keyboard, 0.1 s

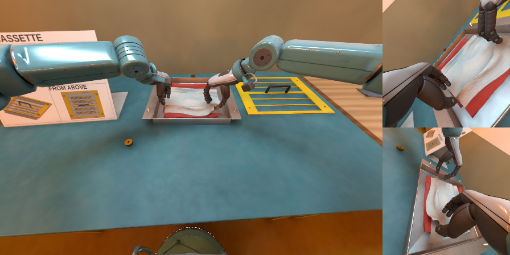R 93 319 399, -1 100 1, -82 -1 57, 34, tips 15 22 124, 21 71 125, 4 71 125. L -106 320 423, 0 100 1, -18 1 -98, 30, tips 15 -24 124, 21 -69 126, 4 -69 125. Base. Head 0 50. Camera 379, 0 77 64, 100 0 0

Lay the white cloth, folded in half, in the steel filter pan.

R> d4 r14 s1 i1 e3 j1 L> a3 r13 s2 i1
